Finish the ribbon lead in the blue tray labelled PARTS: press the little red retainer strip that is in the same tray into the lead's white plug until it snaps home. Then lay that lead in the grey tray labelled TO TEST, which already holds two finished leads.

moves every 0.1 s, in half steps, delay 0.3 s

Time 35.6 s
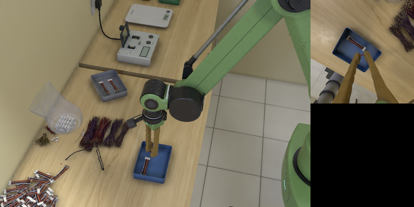C543 R508783490500600499439500579012e592613474

R481498504500462500500
R481498504500462500500
R482498502500462500500
R481498501500460500500
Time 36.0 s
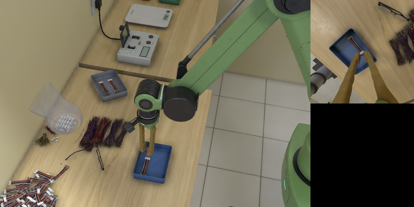C543 R504783490500600500421500562012e590614475

R482498502500462500500
R488504501499472503500
R493508500499482503500
R497506499500492500500
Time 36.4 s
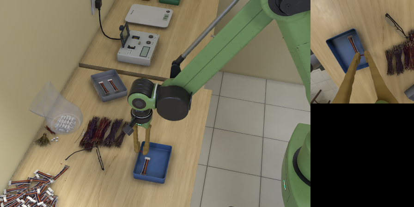C543 R499783491501600500405501533012e588616475

hold
hold
hold
hold
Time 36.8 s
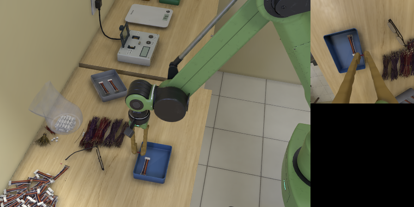C543 R497785491500600500402500522012e586617475

hold
hold
R500500500
R500504500
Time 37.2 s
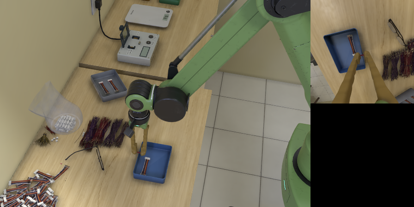C543 R497784491500600500402500522012e585617475

hold
hold
hold
hold
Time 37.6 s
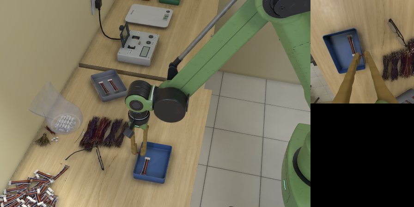C543 R497785491500600500402500522012e585618475

hold
hold
hold
hold
